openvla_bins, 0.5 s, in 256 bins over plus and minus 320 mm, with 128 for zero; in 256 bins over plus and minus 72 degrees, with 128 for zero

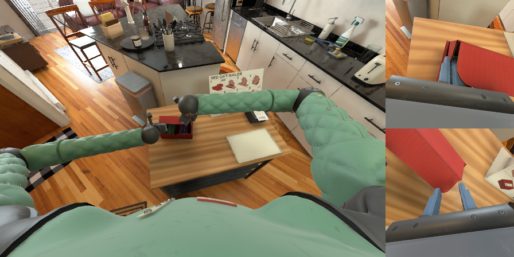R -24 -55 737, -4 19 98, 53 -83 18, 38. L -204 -34 819, 0 -32 95, 100 -5 -2, 2. Base. Head -3 54. Camera 777, 0 -58 -82

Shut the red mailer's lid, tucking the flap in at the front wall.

111 119 135 101 114 81 96 128 128 128 128 128 128 0 128 128 128 128 128
